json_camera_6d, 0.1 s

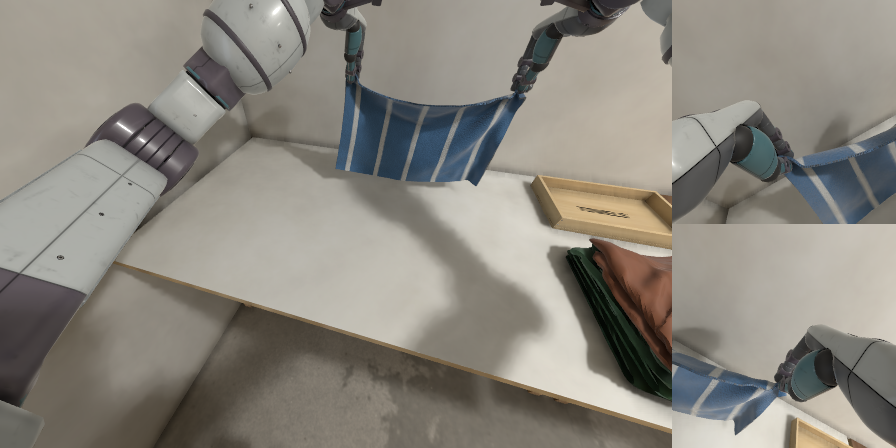R 451 -337 558, 6 55 83, 27 -81 51, 0, tips 19 56 151, 31 64 155, 6 62 151. L 47 -420 643, 7 54 84, -28 81 -51, 0, tips 20 -46 153, 31 -62 155, 8 -61 154. Base. Head 10 45. Camera 500, 0 -71 -71
{"right": {"position": [0.451, -0.337, 0.558], "rotation": [-0.960, -0.200, 0.198, 0.275, -0.813, 0.514], "gripper": 0.000, "thumb": [0.019, 0.056, 0.151], "index": [0.031, 0.064, 0.155], "middle": [0.006, 0.062, 0.151]}, "left": {"position": [0.047, -0.420, 0.643], "rotation": [0.957, 0.202, -0.207, -0.281, 0.814, -0.508], "gripper": 0.000, "thumb": [0.020, -0.046, 0.153], "index": [0.031, -0.062, 0.155], "middle": [0.008, -0.061, 0.154]}, "base": [0.000, 0.000, 0.000], "head": [0.173, 0.787]}

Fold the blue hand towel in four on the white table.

{"right": {"position": [0.420, -0.350, 0.571], "rotation": [-0.968, -0.178, 0.174, 0.244, -0.821, 0.517], "gripper": 0.000, "thumb": [0.025, 0.085, 0.137], "index": [0.028, 0.040, 0.143], "middle": [0.006, 0.056, 0.148]}, "left": {"position": [0.013, -0.423, 0.647], "rotation": [0.967, 0.177, -0.185, -0.249, 0.816, -0.521], "gripper": 0.000, "thumb": [0.026, -0.083, 0.137], "index": [0.028, -0.038, 0.143], "middle": [0.007, -0.051, 0.149]}, "base": [-0.002, 0.000, -0.031], "head": [0.173, 0.787]}
